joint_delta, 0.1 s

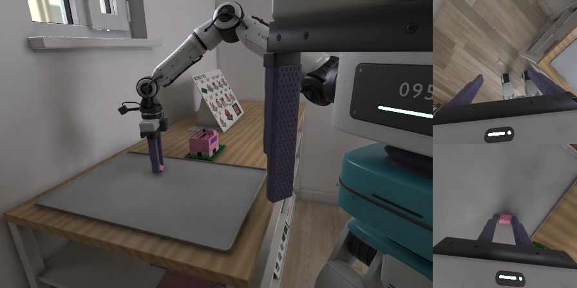R joints -29 126 -21 80 -38 53 6, 371 -613 23, -1 0 -100, -51 -86 1, 42. L joints 113 27 -81 91 -68 108 -111, 428 104 263, 0 0 -100, 0 -100 0, 128. Torso joints 279. Base. Camera 582 201 386, -44 -83 -34, -88 48 -3

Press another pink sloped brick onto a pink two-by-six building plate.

R500500500500500500500460 B500500500
